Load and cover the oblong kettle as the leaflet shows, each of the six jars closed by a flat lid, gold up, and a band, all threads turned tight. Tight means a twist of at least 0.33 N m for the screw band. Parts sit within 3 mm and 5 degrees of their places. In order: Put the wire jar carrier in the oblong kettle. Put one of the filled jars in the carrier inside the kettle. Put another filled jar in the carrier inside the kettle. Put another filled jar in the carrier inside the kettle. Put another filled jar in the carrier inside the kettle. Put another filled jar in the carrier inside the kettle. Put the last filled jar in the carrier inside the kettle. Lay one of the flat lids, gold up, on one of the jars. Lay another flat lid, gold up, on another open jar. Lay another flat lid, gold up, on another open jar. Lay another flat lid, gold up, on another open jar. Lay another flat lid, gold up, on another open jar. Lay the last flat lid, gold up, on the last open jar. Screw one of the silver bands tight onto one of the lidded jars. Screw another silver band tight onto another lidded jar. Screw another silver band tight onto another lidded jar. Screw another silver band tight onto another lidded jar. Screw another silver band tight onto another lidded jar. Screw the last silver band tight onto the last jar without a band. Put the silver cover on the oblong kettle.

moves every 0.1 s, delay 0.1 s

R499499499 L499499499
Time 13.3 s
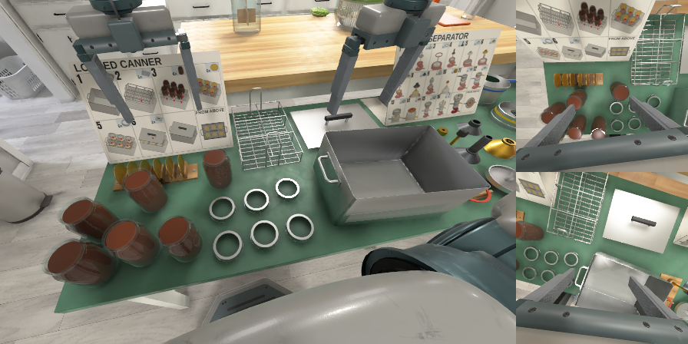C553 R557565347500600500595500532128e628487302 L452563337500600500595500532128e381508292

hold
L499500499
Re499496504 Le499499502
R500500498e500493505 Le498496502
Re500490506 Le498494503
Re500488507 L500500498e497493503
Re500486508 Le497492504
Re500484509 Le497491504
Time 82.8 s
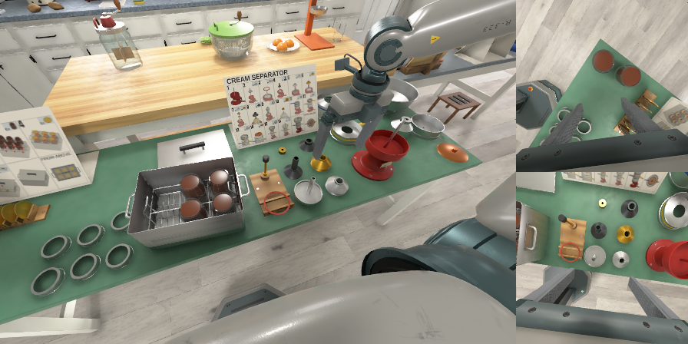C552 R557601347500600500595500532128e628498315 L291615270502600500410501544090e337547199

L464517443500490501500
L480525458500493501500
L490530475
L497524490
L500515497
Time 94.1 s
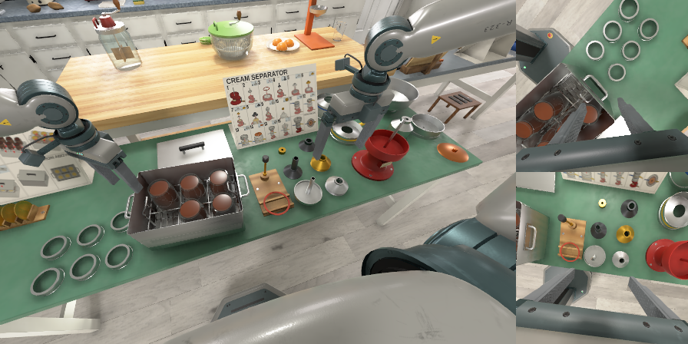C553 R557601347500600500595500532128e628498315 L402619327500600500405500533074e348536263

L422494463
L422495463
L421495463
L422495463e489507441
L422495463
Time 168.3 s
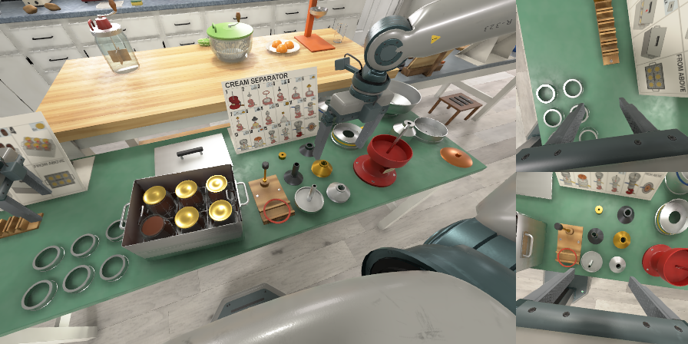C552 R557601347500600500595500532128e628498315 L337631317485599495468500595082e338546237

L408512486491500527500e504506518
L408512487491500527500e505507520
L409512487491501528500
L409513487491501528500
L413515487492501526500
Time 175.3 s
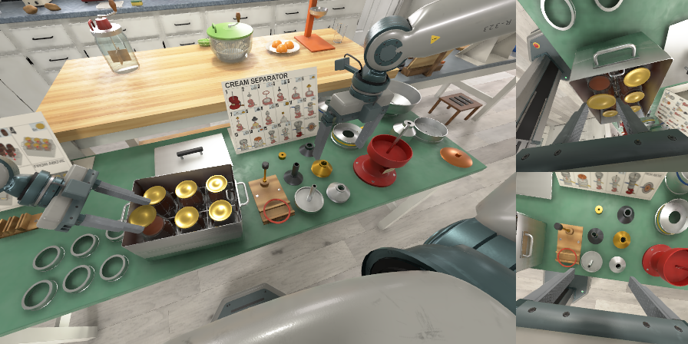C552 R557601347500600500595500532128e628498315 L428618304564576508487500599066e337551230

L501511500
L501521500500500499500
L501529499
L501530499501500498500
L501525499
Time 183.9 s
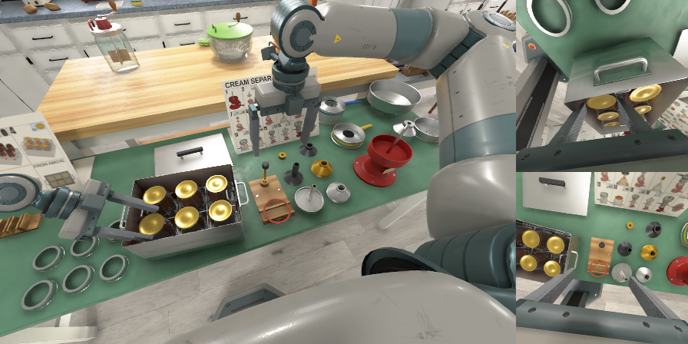C553 R515595344500600500595500533128e600537352 L428630304565575509487500599075e337557231

L501499500
L501490500
L501472500
R498499499500505503500 L491460501499500504500
R491499498497515511500 L470460505498500512500
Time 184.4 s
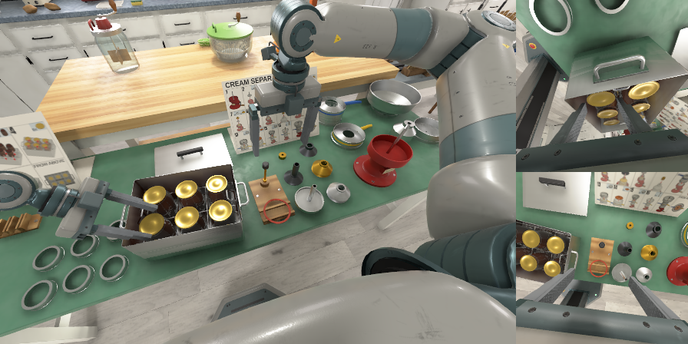C553 R516595344500600499595500533128e600537352 L428627304565575509487500599073e337556231

R485501498494525518500 L447474508497499521517e500472501
R480505499491531523500 L430491511496499526500e501475505
R479509500489533524500 L422508513496499529500e502481510
R478512500486534525500 L421522513495499530500e502488514
R478513500483533524472 L425536511495498530500e504494521
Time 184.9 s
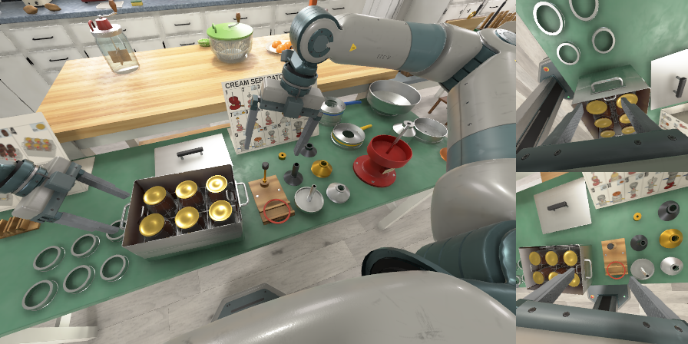C552 R509597344476597494597524499128e608543348 L407621308543590506486500599090e337548230

R479513500481533524500 L433548510496498531500e505500527
R480513499479532524500 L446557507496499529500e506507531
R481513499477531524500 L462562504497499526500
R482513499475529523500 L478559502498499520500
R482511499473527523500 L489552500
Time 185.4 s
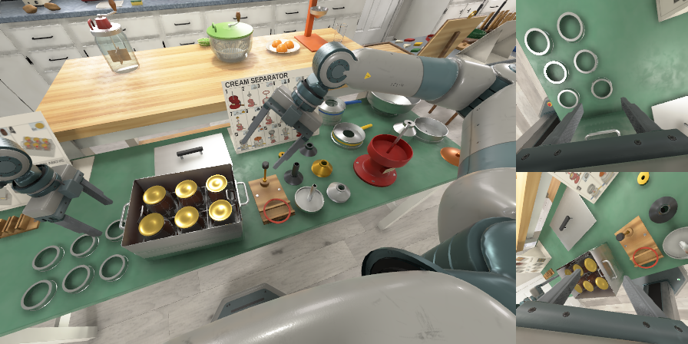C553 R501601344444582488575545451100e621554340 L385639311508600501484501599090e338547239

R482511500471525522500e522527478 L496540499
R483512500469524522500e518527479 L498525499
R484512500467522521500
R485513500466520521500
R487513500465518521500 L501501499
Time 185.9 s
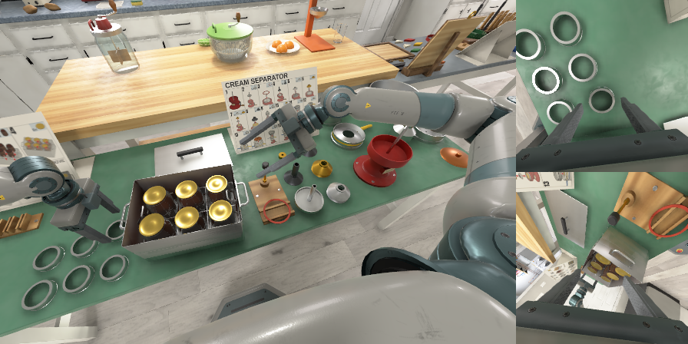C553 R494607343419556482542533415100e630566331 L383652311500600500483500599090e340553245

R489513501464516521500
R492511501468513518500
R495507501478508512500
hold
hold
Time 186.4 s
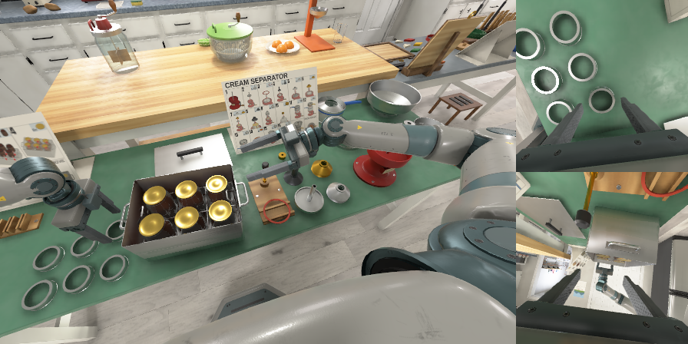C553 R490611344406528480521502402100e632580325 L383653311500600500483500599090e340553245

hold
hold
hold
L500510499
L499521499
L499529499
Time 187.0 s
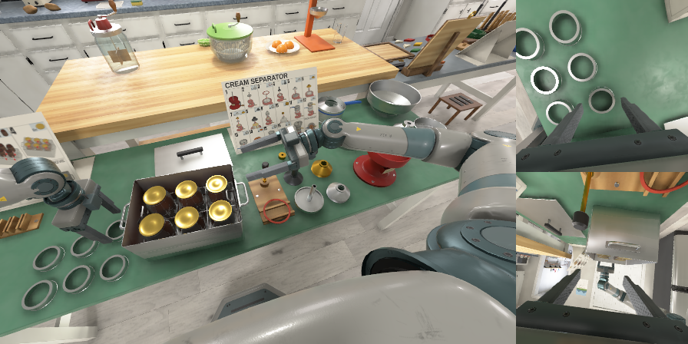C553 R490611344405526481520500402100e631582325 L383654311500600500483500599090e340553245

L499528499
L500520499
hold
hold
hold
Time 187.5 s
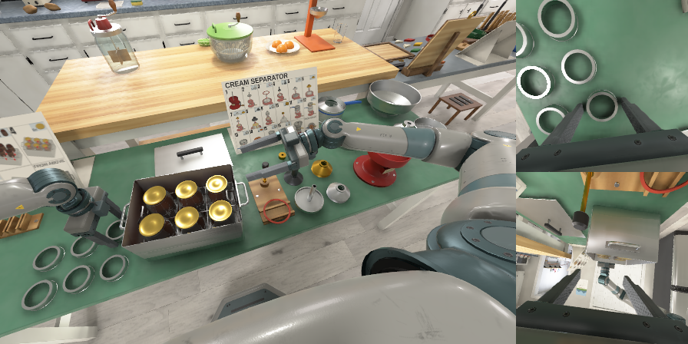C553 R490611344406526480520500402100e632582324 L383662311500600500483500599090e341558247

hold
L500499500500500500460
L500499500500500500460
L500499500500500500460
L500499499500500500490
L500499499500500500490
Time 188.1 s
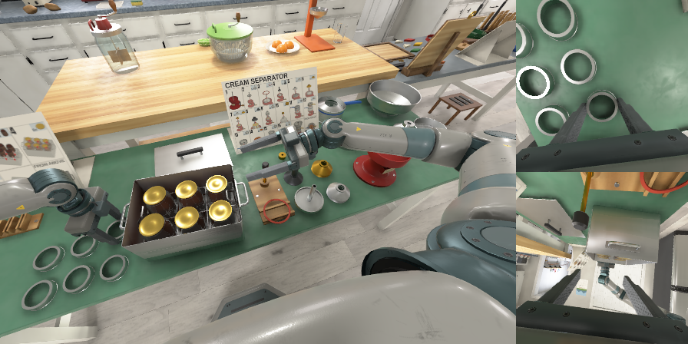C553 R490611344406526480520500402100e632582325 L382663311500600500483500599073e341558247

L500499499500500500490
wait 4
L501475499e499486499
L501451499
L502429500
L504421499500499500500
L512420502499497500500
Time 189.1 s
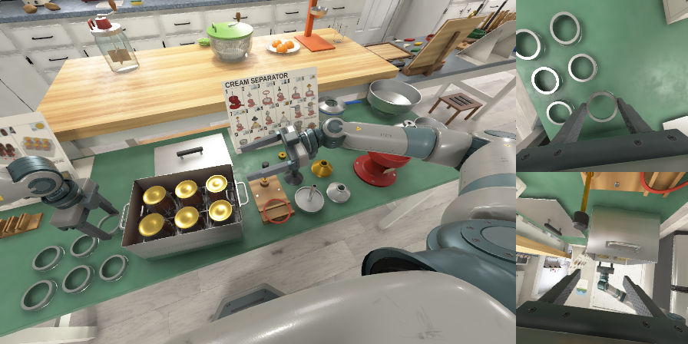C553 R490611344406526480520500402100e632581325 L383649311500600501483499599073e340552244

L521424505499495500500e504466508
L535431510499494500500
L547439514499494500500
L559450517499494500500
L566460520500494500500e527473557
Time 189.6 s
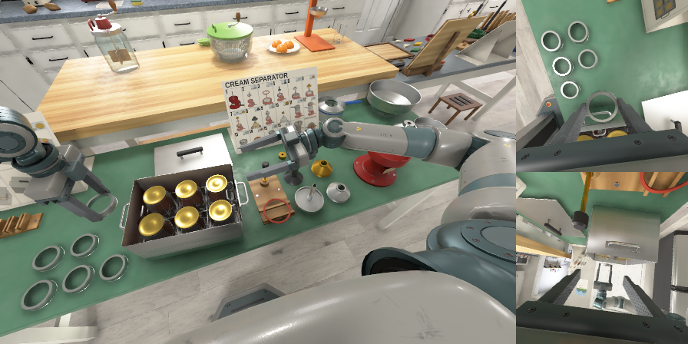C552 R490611344406526480520500402100e632581325 L393622315500600500477500597073e341540247

L572471521500493500500e532475562
L574478523500493500500
L576485523500493500500
L577490524500494499500
L578494524501494499500e551491564
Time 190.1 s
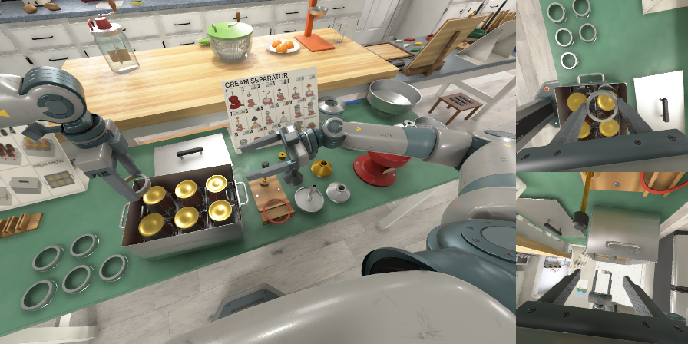C553 R490611344406526480520500402100e631581324 L420612324499600500468500595073e353531270

L578498523501494499500e555493562
L578502523501493499500e558496559
L578505523500493499500e561500556
L577509523500493499500e564505553
L573514522501494499500e562509547
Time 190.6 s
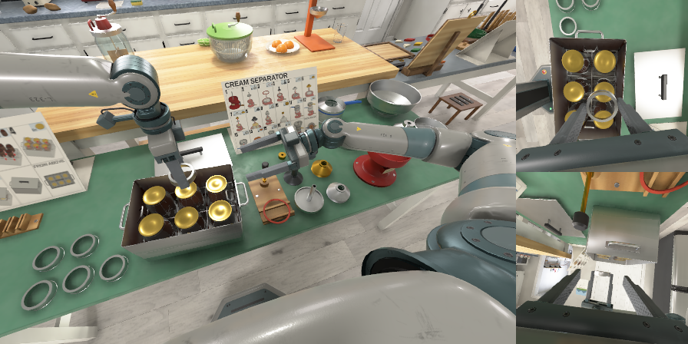C553 R490611344406526481520500402100e631581324 L450612334499600499460500592073e373528294

L555523516e547515535
L533529509
L513525503
R498499498 L503515500
hold
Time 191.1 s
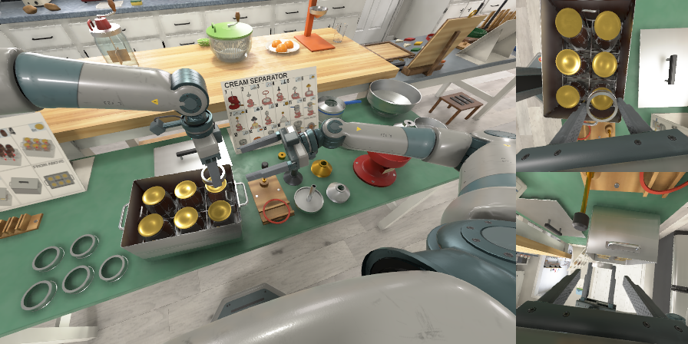C553 R490611344405526480520500402100e631581324 L467620339500600500456500590073e390532307

hold
hold
hold
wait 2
L498499498
L498499498
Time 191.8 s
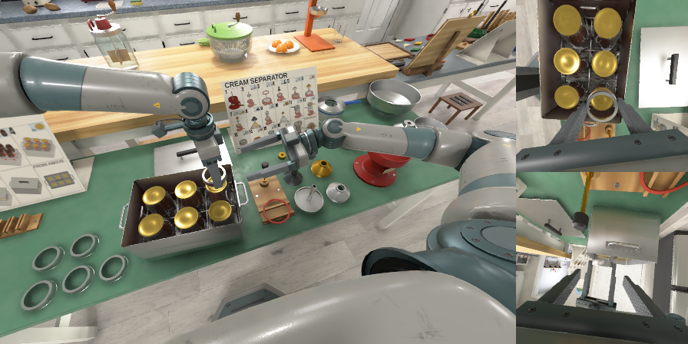C553 R490611344406526480520500402100e631581324 L467622339500600500456500590073e390534307

hold
hold
hold
L499508498
L498517498
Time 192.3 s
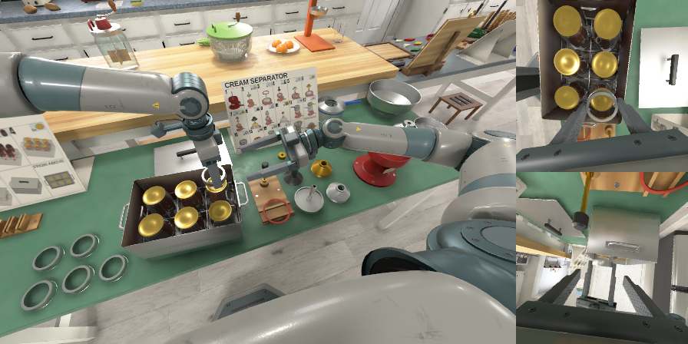C553 R490611344405526480520500402100e631581324 L467622339500600500456500590073e390534307

L498523498
L498522499
L499518499500499500500
L500515499
L500513499
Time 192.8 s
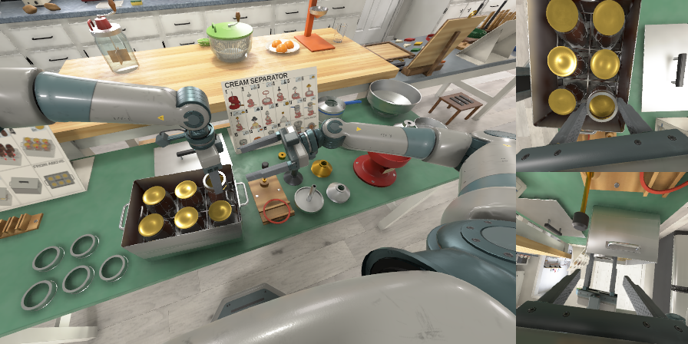C553 R490611344406526480520500402100e631581324 L466629339500600500456500590073e390538308

L500512498
L499509499
hold
L499504499
hold
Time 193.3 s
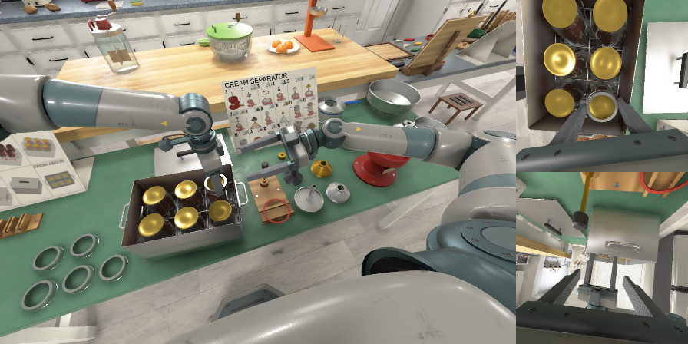C553 R490611344405526481520501402100e631581325 L466632339500600500455500589073e390541309

hold
L499504499500515500500
L499504499500529500500
L499504499500541500500e502501501
L499504499500546500500
L499504499500548500500
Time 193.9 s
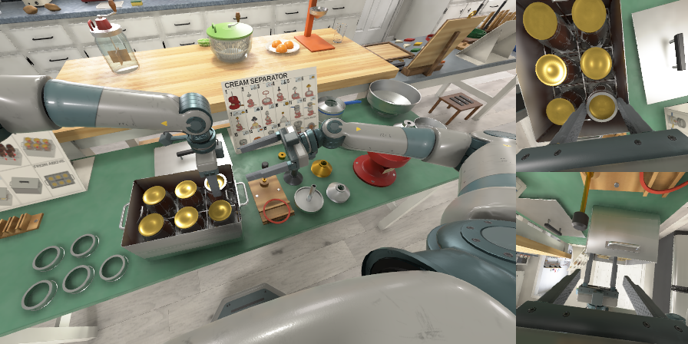C553 R490611344405526480520501402100e631581325 L466632339500600500481500598073e390541309

L499504499500549500500
L499504499500549500500
L499504499500549500500
L499504499500549500500
L499504499500549500500
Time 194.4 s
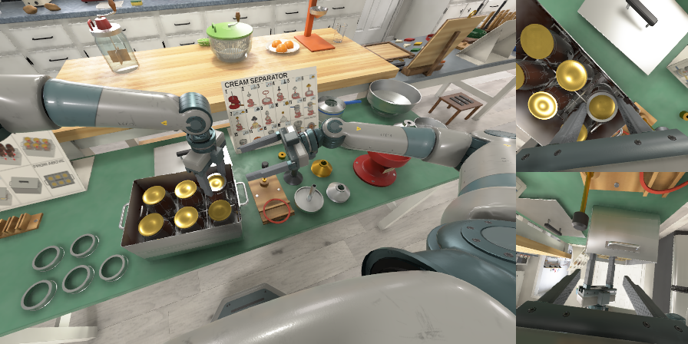C553 R490611344406526480520501402100e631581325 L466632339500600500543500590073e390541309

L499504498500549500500e501503501
L499504498500549500500e501502501
L499504498500549500500e502500501
L499504498500549500500e502501501
L499504498500549500500e501505501
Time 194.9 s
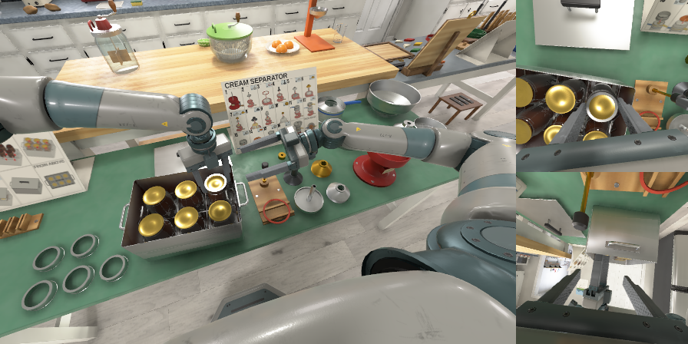C553 R490611344405526480520500402100e631581325 L466633339500600500589500546073e390541309

L499504498500547500500e501505501
L499504498500535500500
L499502498
L499491498
L499480498500500500500
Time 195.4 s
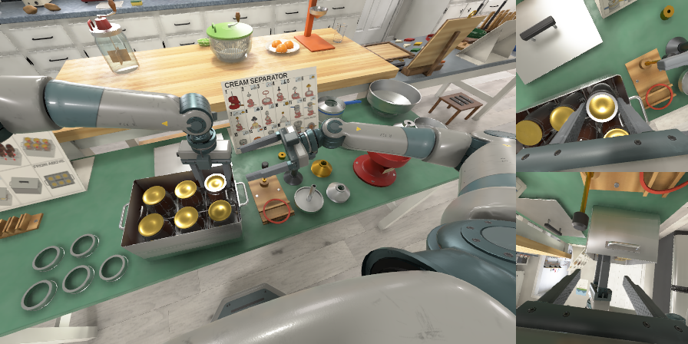C553 R490611344405526480520500402100e631581325 L466632339500600500600500500073e390541309

L499474499501481500500
L500470499501460500500
L500474498501443500500e502480498
L500475499500435500500
L499477499500432500500
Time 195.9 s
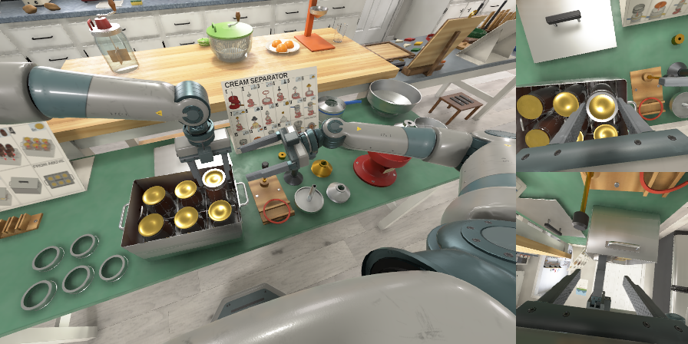C553 R490611343406526480520501402100e631581324 L466625338500600500593500538073e390537308

L500478499500431500500
L500478499500430500500
L500479499500430500500e502481497
L499479499501430500500e504480497
L499480499501430500500e503478496
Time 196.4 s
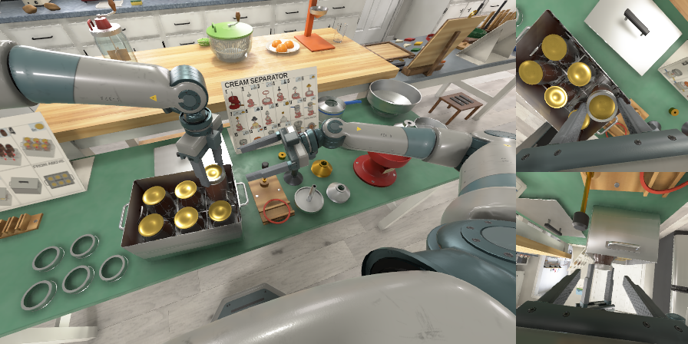C553 R490611343406526480520500402100e631581324 L466618339500600499526501597073e391530306

L500480498501431500500e504478496
L500479498501430500500e505478496
L500479498500430500500e505477495
L499479498500430500500e504476494
L499479499500430500500e506475494
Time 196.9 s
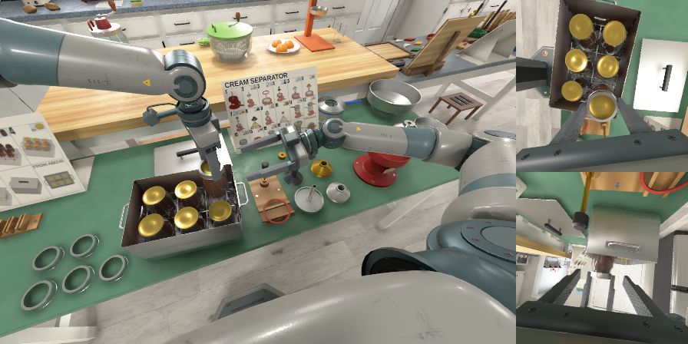C553 R490611343405526480520500402100e631581324 L466611338500600500438500579073e392521305

L500480499501430500500e507475494
L500482499501430500500e508475494
R497500498 L499486499501430500500e509476494
R484503495 L499489499500430500500e510478495
R468507492 L499493499500430500500e511479496
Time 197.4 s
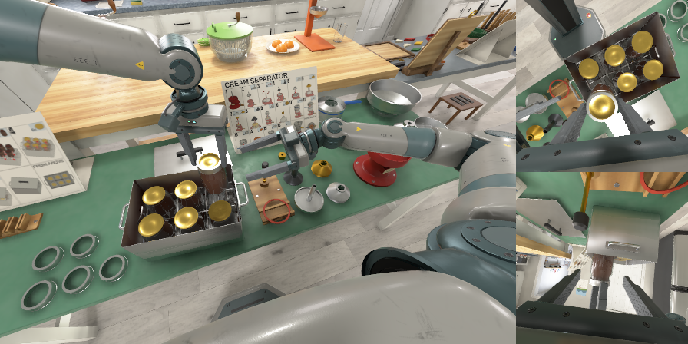C553 R489611343406526480520500402100e631581324 L466605339500600500400500498073e394511302

R455510489 L499495499500430500500e512480496
R450512489500500500500 L499496499501430500500e514479496
R450513488 L499497498501430500500e515479496
R452512489 L500496498500430500500
R458510489 L500496498500430500500
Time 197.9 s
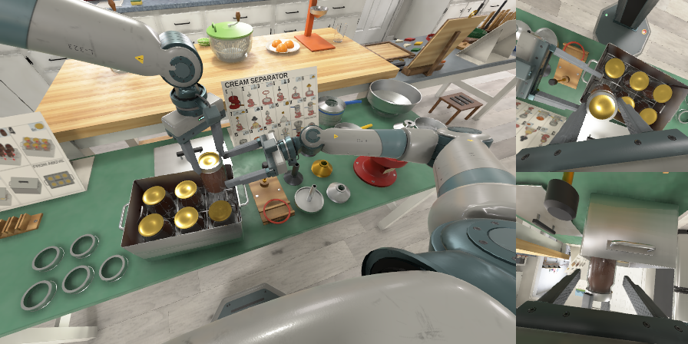C553 R473615340405526480521500402100e620586332 L466605339500600500442500419073e398503300

R465509491 L499496499500434500500
R477506494 L499496499500451501500
R487503496 L499497498500471501500
hold
R498499498500500500460 L500497498
